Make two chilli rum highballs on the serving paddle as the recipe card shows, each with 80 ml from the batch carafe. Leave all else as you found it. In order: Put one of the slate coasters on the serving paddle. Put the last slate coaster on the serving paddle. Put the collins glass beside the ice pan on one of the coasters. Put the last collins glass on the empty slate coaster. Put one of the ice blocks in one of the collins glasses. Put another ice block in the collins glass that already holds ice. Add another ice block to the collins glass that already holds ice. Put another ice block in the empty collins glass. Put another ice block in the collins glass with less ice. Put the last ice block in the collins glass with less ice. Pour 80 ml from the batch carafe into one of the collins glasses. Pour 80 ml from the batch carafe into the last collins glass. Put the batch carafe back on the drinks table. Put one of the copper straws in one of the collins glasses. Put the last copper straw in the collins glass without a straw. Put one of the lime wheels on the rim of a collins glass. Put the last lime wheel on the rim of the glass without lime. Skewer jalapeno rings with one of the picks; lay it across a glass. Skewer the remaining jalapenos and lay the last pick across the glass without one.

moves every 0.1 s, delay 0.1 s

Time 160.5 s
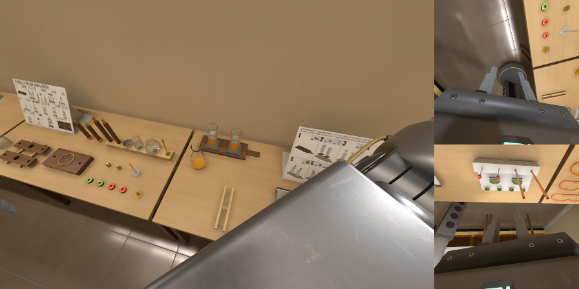C551 R676641281497591458600505503030e637527310 L361612273500600500569500572042e355525216 E470551

R519509496499500498500
R512507498
hold
R501502500
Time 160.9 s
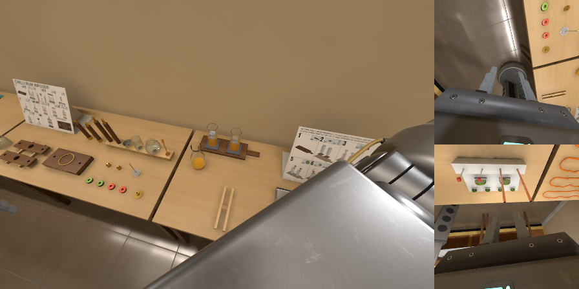C551 R687646278501588453600500501030e639536310 L361612273500600500569500572042e355525216 E470551

R500500501
hold
hold
hold
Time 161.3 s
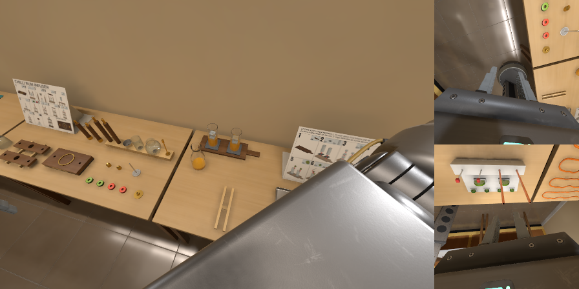C551 R687646278501589454600499501030e639536310 L361612273500600500569500572042e355525216 E470551

hold
hold
hold
R501500500
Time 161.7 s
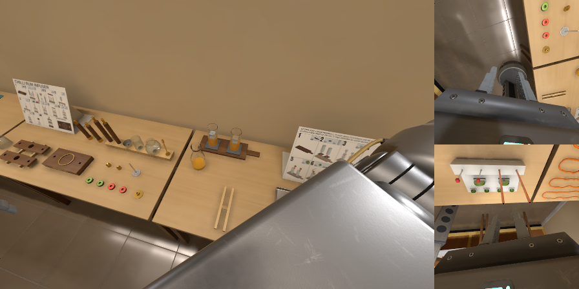C551 R687646278501589454600499501030e639536310 L361612273500600500569500572042e355525216 E470551

hold
R500500500
hold
R500501500
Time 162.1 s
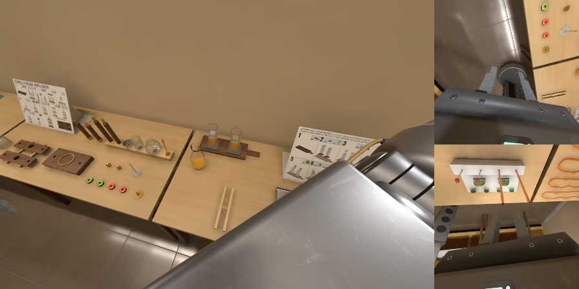C551 R688646279501589454600499501030e639536310 L361612273500600500569500572042e355525216 E470551

R500509501
R499519502
R499527502
R500529501
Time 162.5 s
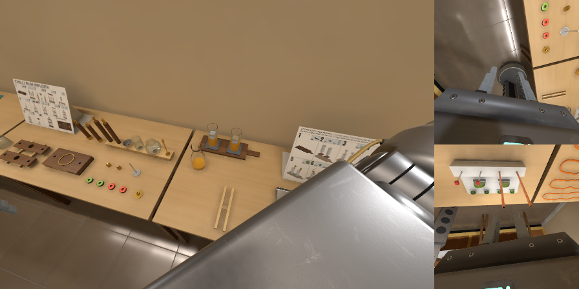C551 R688648279501589454600499501030e640540310 L361612273500600500569500572042e355525216 E470551

R500526500
R500519500
R500510500500500500500
hold
